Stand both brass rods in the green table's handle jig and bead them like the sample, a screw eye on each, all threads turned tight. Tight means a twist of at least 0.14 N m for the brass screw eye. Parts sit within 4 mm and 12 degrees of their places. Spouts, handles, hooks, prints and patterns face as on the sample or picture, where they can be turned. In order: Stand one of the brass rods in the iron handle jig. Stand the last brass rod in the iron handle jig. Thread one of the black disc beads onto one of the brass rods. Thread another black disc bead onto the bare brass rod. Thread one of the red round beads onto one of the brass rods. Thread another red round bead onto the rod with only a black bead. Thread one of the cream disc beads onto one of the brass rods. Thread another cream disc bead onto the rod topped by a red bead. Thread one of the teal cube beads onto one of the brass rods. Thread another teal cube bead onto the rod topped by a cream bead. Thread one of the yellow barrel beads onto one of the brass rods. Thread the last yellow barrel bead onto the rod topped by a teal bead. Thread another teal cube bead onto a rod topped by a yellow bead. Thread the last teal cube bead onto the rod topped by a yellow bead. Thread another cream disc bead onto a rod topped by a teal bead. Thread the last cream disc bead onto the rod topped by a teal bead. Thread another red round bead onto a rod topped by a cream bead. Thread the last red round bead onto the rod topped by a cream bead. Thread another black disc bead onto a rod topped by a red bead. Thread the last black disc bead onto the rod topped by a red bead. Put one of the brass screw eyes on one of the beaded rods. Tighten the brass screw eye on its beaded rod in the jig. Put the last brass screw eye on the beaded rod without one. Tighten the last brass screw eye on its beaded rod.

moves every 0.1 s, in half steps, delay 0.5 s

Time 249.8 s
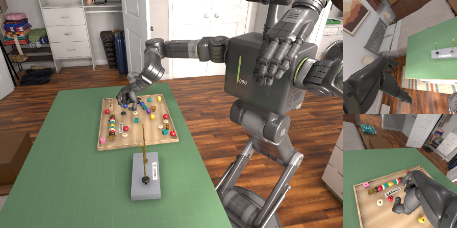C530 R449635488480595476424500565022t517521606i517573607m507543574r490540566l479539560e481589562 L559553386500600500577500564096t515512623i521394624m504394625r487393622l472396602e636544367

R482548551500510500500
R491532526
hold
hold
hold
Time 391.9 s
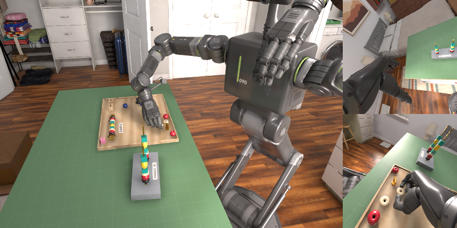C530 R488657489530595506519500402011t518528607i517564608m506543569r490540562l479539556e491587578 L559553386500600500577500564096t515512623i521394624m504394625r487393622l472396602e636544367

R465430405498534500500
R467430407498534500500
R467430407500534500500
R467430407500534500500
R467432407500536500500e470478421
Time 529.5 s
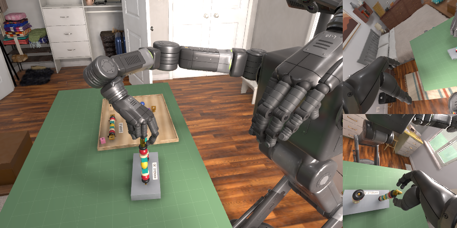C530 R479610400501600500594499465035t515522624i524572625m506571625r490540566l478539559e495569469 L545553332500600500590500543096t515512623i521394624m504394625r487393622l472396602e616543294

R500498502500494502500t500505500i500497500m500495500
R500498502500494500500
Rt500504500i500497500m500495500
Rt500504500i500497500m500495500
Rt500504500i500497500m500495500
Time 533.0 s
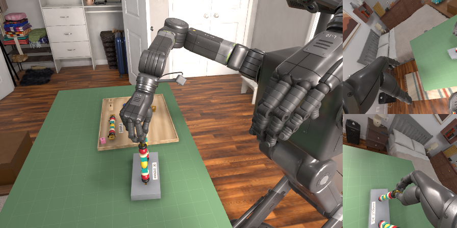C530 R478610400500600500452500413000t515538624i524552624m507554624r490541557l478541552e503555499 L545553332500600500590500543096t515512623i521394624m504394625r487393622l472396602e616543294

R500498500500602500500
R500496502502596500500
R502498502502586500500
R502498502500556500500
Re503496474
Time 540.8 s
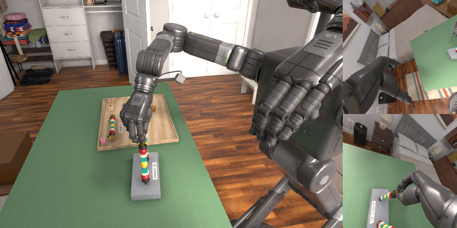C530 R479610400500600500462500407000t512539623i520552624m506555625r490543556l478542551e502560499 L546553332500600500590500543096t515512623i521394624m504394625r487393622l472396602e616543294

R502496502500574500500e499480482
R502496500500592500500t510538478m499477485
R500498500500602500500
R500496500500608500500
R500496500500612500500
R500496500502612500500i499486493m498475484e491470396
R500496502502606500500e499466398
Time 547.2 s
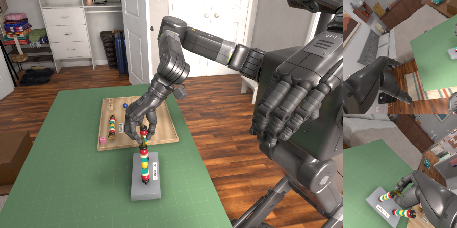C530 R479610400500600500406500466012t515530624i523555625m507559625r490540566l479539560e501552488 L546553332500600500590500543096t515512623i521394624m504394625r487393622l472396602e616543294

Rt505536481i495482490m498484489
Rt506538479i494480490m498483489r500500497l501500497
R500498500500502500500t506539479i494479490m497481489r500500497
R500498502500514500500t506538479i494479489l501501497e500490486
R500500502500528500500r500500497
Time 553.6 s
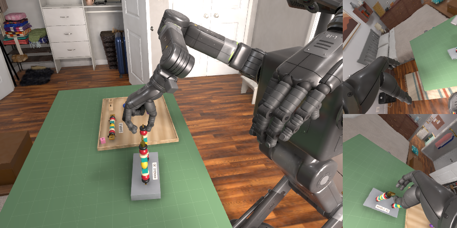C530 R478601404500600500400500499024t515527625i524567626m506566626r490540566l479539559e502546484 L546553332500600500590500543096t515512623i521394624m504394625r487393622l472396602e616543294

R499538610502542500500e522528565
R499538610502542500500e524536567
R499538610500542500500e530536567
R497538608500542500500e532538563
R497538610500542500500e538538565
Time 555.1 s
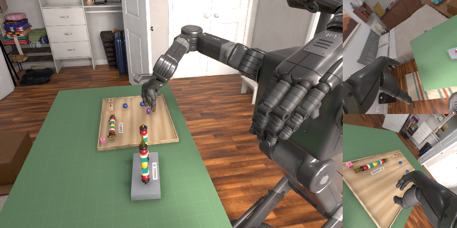C530 R478626482500600500449500586024t515527625i524567626m506566626r490540566l479539560e523569531 L546553333500600500590500543096t515512623i521394624m504394625r487393622l472396602e616543294

R497540602500540500500
R497544590500532500500
R500548568500520500500
R499540540502508500500
R499522518
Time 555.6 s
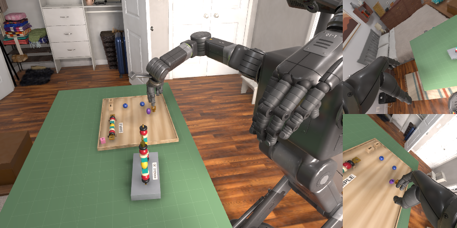C530 R478636508500600500482500598024t515527625i524567626m506566626r490540566l479539560e535577540 L546553333500600500590500543096t515512623i521394624m504394625r487393622l472396602e616543294

hold
hold
hold
hold
hold
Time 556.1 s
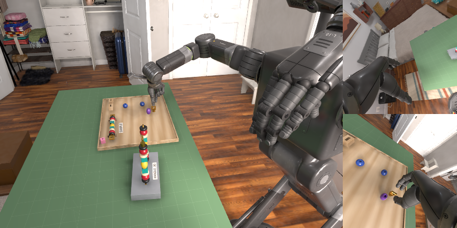C530 R477647528501600499504501600024t515527625i524567626m506566626r490540566l479539560e541580543 L546553333500600500590500543096t515512623i521394624m504394625r487393622l472396602e616543294

R500498496
R498498494
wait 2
R500498496
hold
Rt500502500i500497500m500498500
R500506498500494500500t500506499i500496499m500497499l500500499
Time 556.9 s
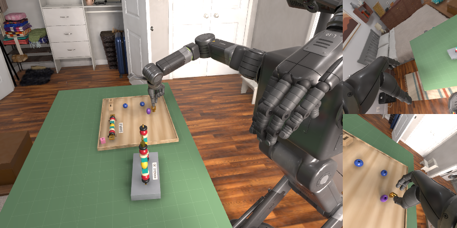C530 R477648528500600500504500600024t515527625i524567626m506566626r490540566l479539560e541580543 L546553333500600500590500543096t515512623i521394624m504394625r487393622l472396602e616543294

R500514496500488500500t500502500i500498500l501500500
R500522496500488500500m500499500l501500500
R500522496
R500518498
R500514498
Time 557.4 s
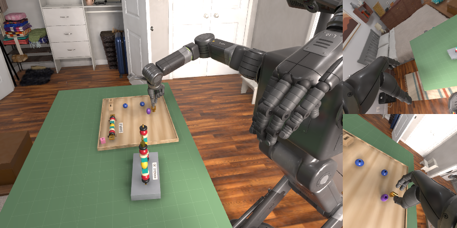C530 R477648528500600500504500600022t515528624i524565626m506565626r490540566l479539560e540580543 L546553333500600500590500543096t515512623i521394624m504394625r487393622l472396602e616543294

hold
R498502498
hold
hold
hold
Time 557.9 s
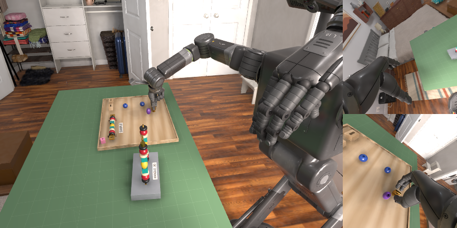C530 R477652527500600500498500600019t515530624i524564626m506564625r490540566l479539560e540580543 L546553333500600500590500543096t515512623i521394624m504394625r487393622l472396602e616543294

Rt500505500i500494500m500495500
hold
Rt500505500i500493500m500494500
Rt500505500i500493500m500494500
Rt500505500i500493500m500494500
Rt500505500i500494499m500494500
R500490498t500504498i499496498m500498498
R500472498t501511496i498495497m500497497r500501498l500501498
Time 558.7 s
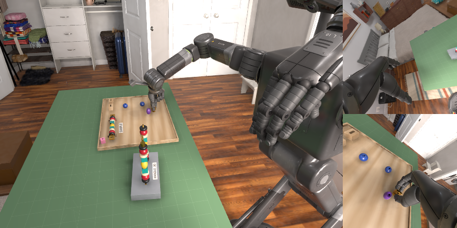C530 R477653527500600500498500600011t515533625i524560626m506560626r490540566l479539560e540580542 L546553333500600500590500543096t515512623i521394624m504394625r487393622l472396602e616543294

R500456494500496500500t502517493i498493497m500494496r500500497l500500497
R499448484500486500500i498492497r500500497
R497454474500474500500m499492496r500500497l501500497
R495466462500464500500i498491497r500500497
R495476458502460500500r500500497l501501498
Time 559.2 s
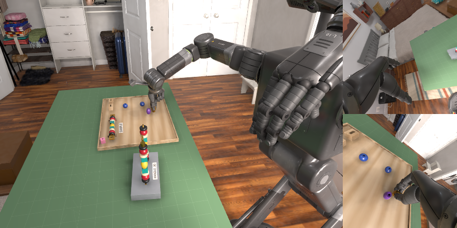C530 R477653527500600500498500600002t515536625i524553626m506554626r490540566l479539560e540580543 L546553333500600500590500543096t515512623i521394624m504394625r487393622l472396602e616543294

R495482456500458500500r500500497l500500498
R495482456500456500500
R495482456500456500500r500501497l500500498
R495480456500456500500
R495482456500458500500
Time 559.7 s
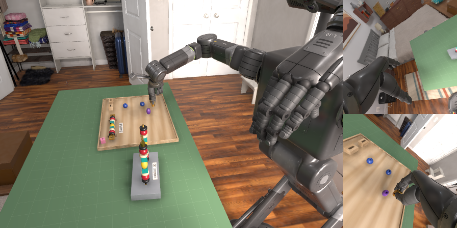C530 R477643523500600500483500599001t515538624i524553626m506555625r490540562l479539555e543580544 L546553333500600500590500543096t515512623i521394624m504394625r487393622l472396602e616543294

R495482456500458500500r499501499l500501499
R495482456500458500500
R495482456500458500500
R495480456498456500500t503515495r500501499l500501499
R495482456498456500500
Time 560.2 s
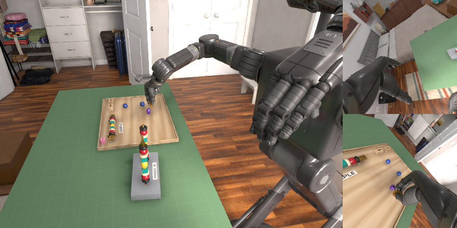C530 R475639513500600500450500586001t515538624i524553626m506554625r491541557l479540552e545580545 L546553333500600500590500543096t515512623i521394624m504394625r487393622l472396602e616543294

R495482456500458500500
R495482456500458500500e504506500
R495482456500458500500e502508500
R493482458498456500500
R495482456500456500500
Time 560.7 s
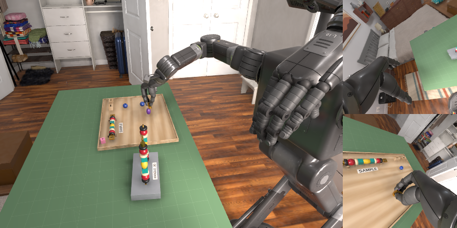C530 R474635503500600500423500563001t515538624i524553626m506554625r490542556l478541551e547581546 L546553333500600500590500543096t515512623i521394624m504394625r487393622l472396602e616543294

R495480458500458500500
R495480456500458500500
R493482456498458500500
R493482456498458500500
R495482456500458500500
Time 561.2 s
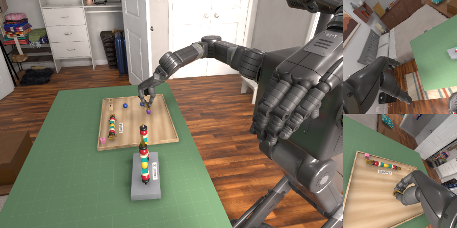C530 R473631492500600500405500532001t515538624i524553626m506554625r490542556l478542551e547582546 L546553333500600500590500543096t515512623i521394624m504394625r487393622l472396602e616543294

R495482456500456502500
R495482456500456502500
R495482458500458500500
R495482458500458500500
R495482458500458500500
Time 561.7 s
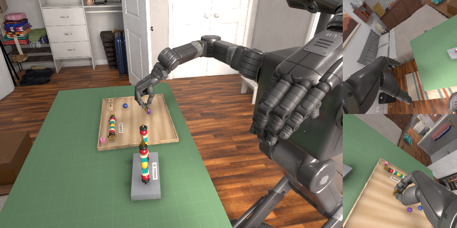C530 R472627482500600500400500497001t515538624i524553626m506554625r490542556l478542551e546581545 L546553333500600500590500543096t515512623i521394624m504394625r487393622l472396602e616543294

R495482456500458500500
R495482456500458500500
R495482456500456500500
R495482458498456500500i497491496m500493497r500501500
R495482456500456500500
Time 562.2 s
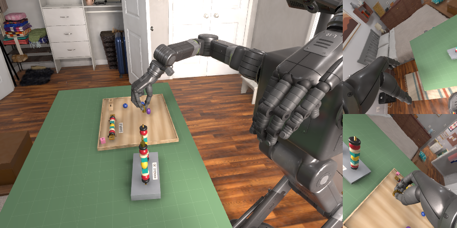C530 R471622472500600500408500462001t515538624i524553626m506554625r490542556l478542551e542579543 L546553333500600500590500543096t515512623i521394624m504394625r487393622l472396602e616543294

R495482456500458500500
R495480456500458500500e465478473
R495480458498458500500e465476471
R495480458500456500500e463476469
R495484456500456500500e459482465
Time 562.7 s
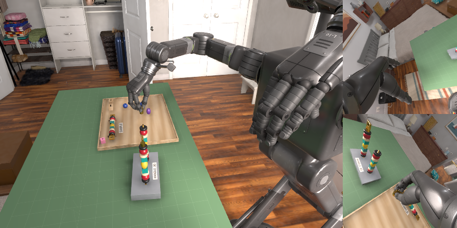C530 R470618462500600500427500432001t515538624i524553626m506554625r490542556l478542551e535576540 L546553333500600500590500543096t515512623i521394624m504394625r487393622l472396602e616543294

R495482456500456500500e459484463
R495482456500458500500e459480459
R495482458500458500500
R495482458500458500500
R495480458500456500500
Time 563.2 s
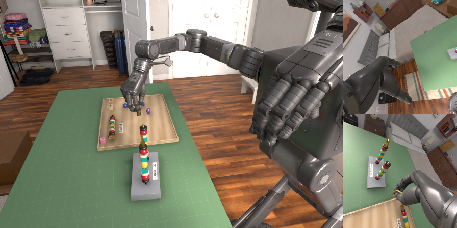C530 R468614452500600500455500410001t515538624i523553626m507554625r490543556l478542551e526571534 L546553333500600500590500543096t515512623i521394624m504394625r487393622l472396602e616543294

R497482458500456500500
R497482458500458500500
R497482458500458500500
R499482456500458500500
R501484456500460500500
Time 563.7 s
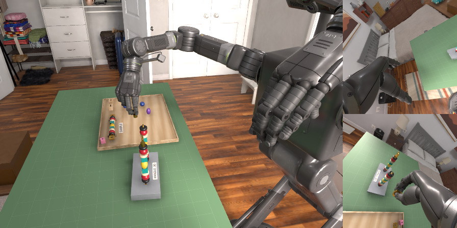C530 R467610441500600500490500401001t515538624i523553626m507554625r490543556l478542551e516567524 L546553333500600500590500543096t515512623i521394624m504394625r487393622l472396602e616543294

R511488458500468500500
R525496461500480500500e487488470
R531500471500490500500
R522500485
hold
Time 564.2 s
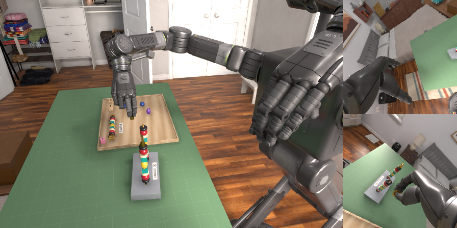C530 R466606431500600500526500403001t515538624i523553626m507554625r490543556l478542551e507565511 L546553333500600500590500543096t515512623i521394624m504394625r487393622l472396602e616543294

hold
hold
hold
hold
R502498502
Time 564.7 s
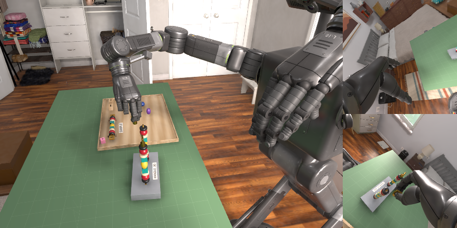C530 R470605423500600500541500409001t515538624i523553626m507554625r490543556l478542551e504563504 L546553332500600500590500543096t515512623i521394624m504394625r487393622l472396602e616543294

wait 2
R502498502
Ri498492497m499493496
hold
R504498500
R516500505498506500500
R530500511496512500500
R532502513496516500500
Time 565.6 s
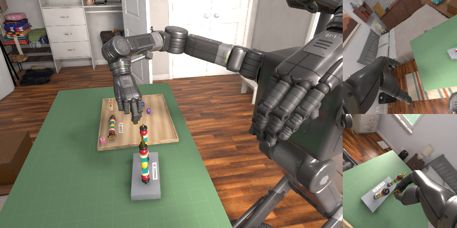C530 R471605423500600500541500409001t515538624i523553626m507554625r490543556l478542551e504563504 L546553333500600500590500543096t515512623i521394624m504394625r487393622l472396602e616543294

R526506511496516500500
R514508506496512500500
R506510502
R502512500
R500514500
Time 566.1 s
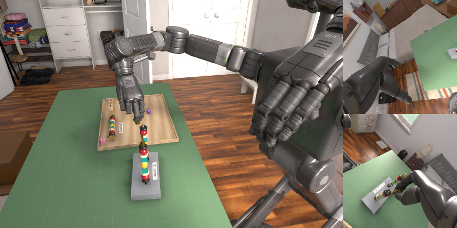C530 R473606424500600499538499407001t515538624i523553626m506554625r490543556l478542551e505564507 L545553332500600500590500543096t515512623i521394624m504394625r487393622l472396602e616543294

R500510500
hold
hold
R502500502
R502502500500502500500
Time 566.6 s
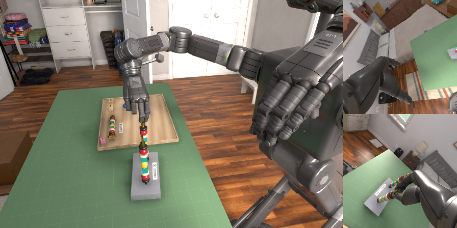C530 R476608425500600497530497405001t515538624i523553626m506554625r490543556l478542551e508566513 L546553333500600500590500543096t515512623i521394624m504394625r487393622l472396602e616543294

R500502500500516500500
R500500500500530500500
R500500502500542500500
R500500502500544500500
R500500500500544500500e517486521
R500500500500544500500
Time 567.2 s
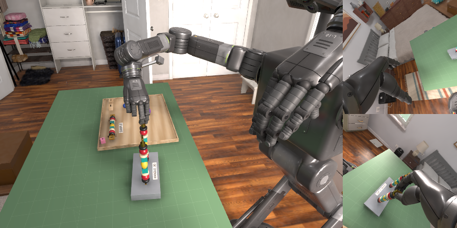C530 R476609425500600496530496405001t515538624i523553626m506554625r490543556l478542551e508566513 L546553333500600500590500543096t515512623i521394624m504394625r487393622l472396602e616543294

R500500500500544500500
R500500500500544502500
R500500500500544500500
R500500500500542500500
R498500500500542500500
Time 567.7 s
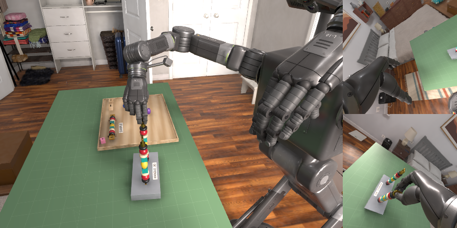C530 R476609425499600497500497400001t515538624i523553626m506554625r490543556l478542551e512565518 L546553333500600500590500543096t515512623i521394624m504394625r487393622l472396602e616543294

R498500500500544500500
R500500500500544500500
R500500500500544500500
R500500500500544500500e496484490
R500500500500544500500
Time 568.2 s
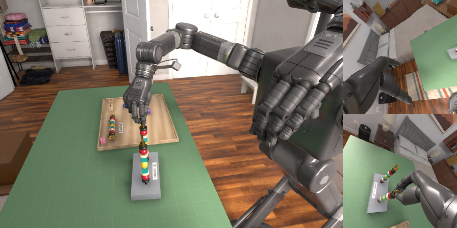C530 R476609425498600497465497407001t515538624i523553626m506554625r490543556l478542551e515563521 L546553333500600500590500543096t515512623i521394624m504394625r487393622l472396602e616543294

R500500500500544500500
R498500500500544500500
R498500500500544500500
R498500500500544500500
R500500500500542500500e487476470
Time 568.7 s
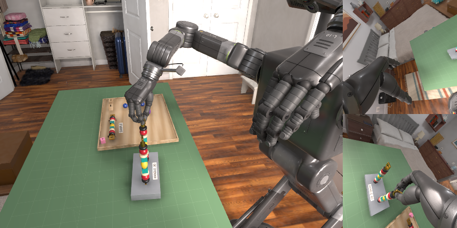C530 R476609425497600498434496425001t515538624i523553626m506554625r490543556l478542551e515561521 L546553333500600500590500543096t515512623i521394624m504394625r487393622l472396602e616543294

R500500500500542498500
R500500502502544500500
R500500500502544500500
R500500500500544500500
R500500500500542500500
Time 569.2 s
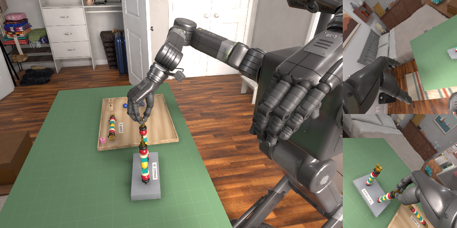C530 R476609426496600499412496454001t515538624i523553626m506554625r490543556l478542551e512558516 L546553333500600500590500543096t515512623i521394624m504394625r487393622l472396602e616543294

R500500502500544500500
R500500502500544500500
R500500502500544500500
R500500500500542500500e489480456
R500500500500542498500
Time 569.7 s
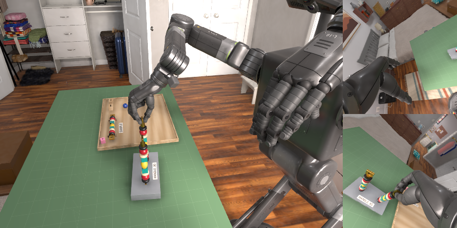C530 R476610426496600501401497488001t515538624i523553626m506554625r490543556l478542551e508553508 L546553333500600500590500543096t515512623i521394624m504394625r487393622l472396602e616543294

R500500502500540498500
R500500502502528500500
hold
R500500502500502500500
hold
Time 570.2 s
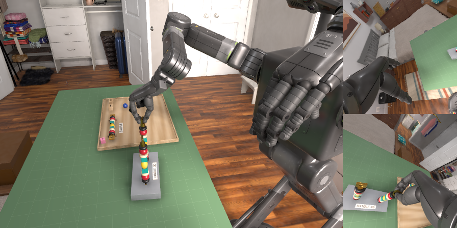C530 R476610426497600501403497524001t515538624i523553626m506554625r490543556l478542551e505550498 L546553332500600500590500543096t515512623i521394624m504394625r487393622l472396602e616543294

hold
hold
R500500500500498500500t502513496i499494498m499495498
R500498500498494498500t501505498i500498499m500498499
R502496500496488496500t500499500i500501500m500501500
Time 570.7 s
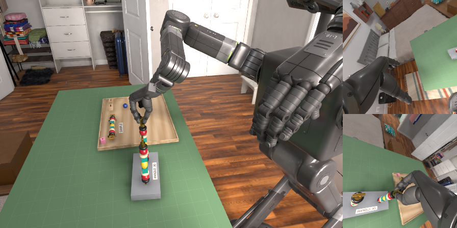C530 R475610426497600503409496542001t515538624i523553626m506554625r490543556l478542551e503548492 L546553332500600500590500543096t515512623i521394624m504394625r487393622l472396602e616543294

R502494500496480496500t500499500
R502494500498456496500t500498500i499501500m500502500
R500494502498428498500t500498500i499502500m500502500
R500496502500402500500t500495500i500506500m500505500r500500501l500500501e531530593
R502498502500390500500t500489500i501516500m500510500r500497503l500499503
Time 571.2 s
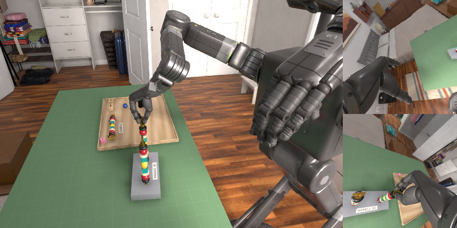C530 R476609426498600501408498540002t515537624i524554626m506555625r490543556l478542551e504548493 L546553332500600500590500543096t515512623i521394624m504394625r487393622l472396602e616543294

R502500502500386500500t500487500i500515499m500513500r500498506l501497504
R500500502498390500500t500492500i500509499m500510500r500499504l500499504
R500498502498396500500r500500503l500499502e526532549
R500498500498402500500r500500502l500500502
R500498500498404500500r500500502
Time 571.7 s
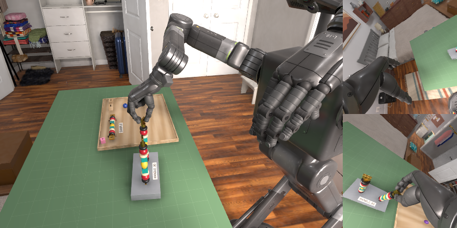C530 R476609426501600501401501488012t515532624i523560626m506559625r490543557l478542551e507552505 L546553332500600500590500543096t515512623i521394624m504394625r487393622l472396602e616543294

R500498498498404500500r500500502l501500502
R500498500498404500500r500500502e479534481
R500500500500396500500r500500502l500500502
R500502500500388500500l500500502
R500500500500380500500
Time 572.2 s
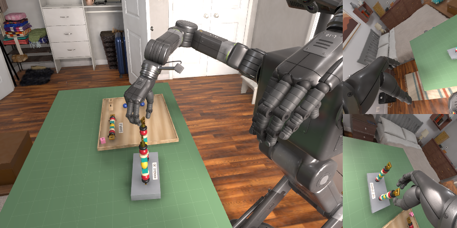C530 R476609426501600501445501416034t515522624i523572625m506571625r490541563l478539556e514561520 L546553333500600500590500543096t515512623i521394624m504394625r487393622l472396602e616543294

R502498500498378500500r500499501e451506410
R502498500498378500500
R502498500500378500500
R502500500502406500500e471496415
R502498500502450500500
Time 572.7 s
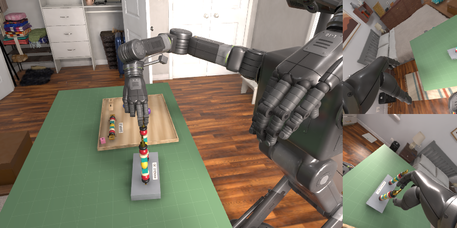C530 R476609426500600501527501404034t515522624i523572625m506571625r490541565l478539559e509567514 L546553333500600500590500543096t515512623i521394624m504394625r487393622l472396602e616543294

R502498502502484502500
hold
hold
hold
R500498500500500500500t500501500
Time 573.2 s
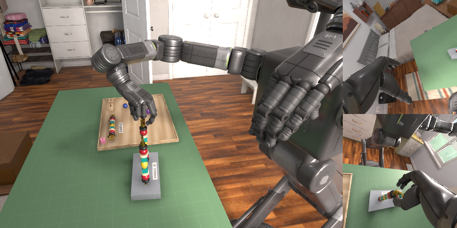C530 R476609426501600500592499461034t515522624i523572625m506571625r490540566l479539559e498569492 L545553332500600500590500543096t515512623i521394624m504394625r487393622l472396602e616543294

R500498500500494500500t500505500i500496500m500495500
R500498502500490500500t500505500
R502498502500490500500t500505500i500496500m500495500
Rt500505500i500496500m500495500
Rt500504500i500496500m500495500
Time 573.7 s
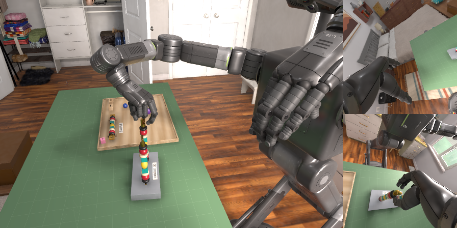C530 R476609426500600500593500464034t515522624i523572625m506571625r490540566l479539559e498568490 L546553333500600500590500543096t515512623i521394624m504394625r487393622l472396602e616543294

Rt500504500i500495500m500495500
Rt500504500i500495500m500495500
R500498500500502500500t500504500i500495500m500495500
R500500500500514500500t500505500i500495500m500495500
R502500502500532500500t500505500i500495500m500495500
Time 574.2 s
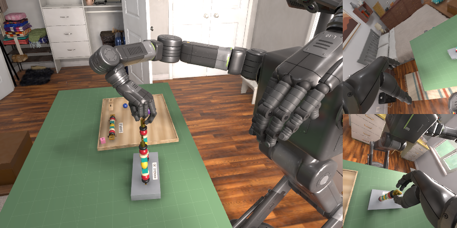C530 R476609426500600500595500469020t515529624i523566625m506564625r490540566l479539559e498568489 L545553332500600500590500543096t515512623i521394624m504394625r487393622l472396602e616543294

R502500502500562500500t500505500i500495500m500495500
R502498502500590502500t500500499i500495500m500500499e529496581
R500498502500612502500t500500499i500495500m500500499
R500498502498622502500t501510497i499497498m500495498r500500499l500500499
R502500502498622500500t502519494i498494497m499490496r500500497l500500497e551498594
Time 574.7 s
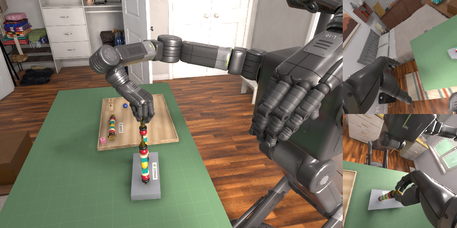C530 R476609426500600500593500464006t515536625i524558625m506556625r490540566l479539559e498568489 L545553332500600500590500543096t515512623i521394624m504394625r487393622l472396602e616543294

R502498500498620500500t503525490i498492495m499487494l501500497e551480580
R502498500498612500500t503523491i498490495r500500497
R500496498498604502500r500500497l501501498
R500498498498598502500r500500497l501501498
R500496498500596500500r500500497l500500498
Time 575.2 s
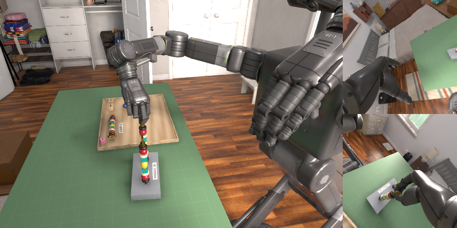C530 R476609426500600501539501408002t515537624i523553625m507555626r490540566l478539559e505568507 L545553333500600500590500543096t515512623i521394624m504394625r487393622l472396602e616543294

R500496500500596500500r500500497l500500498e498472490
R500496498500600500500e489460474
R498498498498604500500r500501498l500501498
R498498498500608500500e468454433
R498498500500616500500
